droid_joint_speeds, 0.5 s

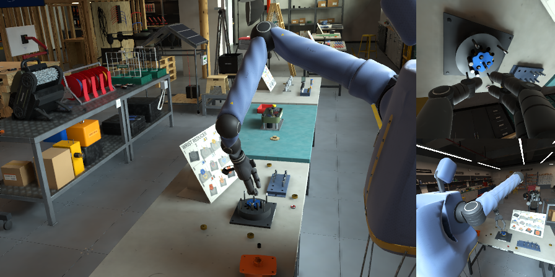R joints 115 23 -137 118 -74 17 -110, 581 -273 133, -26 -40 -88, 24 -91 34, 13, tips 0 -18 177, 15 17 178, -15 17 178. Torso joints 778. Base. Camera 281 1134 871, 31 -89 -33, -95 -31 -5

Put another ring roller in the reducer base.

[0.15, 0.63, -0.03, 0.04, 0.11, 0.00, 0.47, 0.92, 0.000, 0.000, 0.000, 0.000, 0.000, 0.000, 0.000, 0.000, 0.000, 0.000, 0.000, 0.000, 0.002]
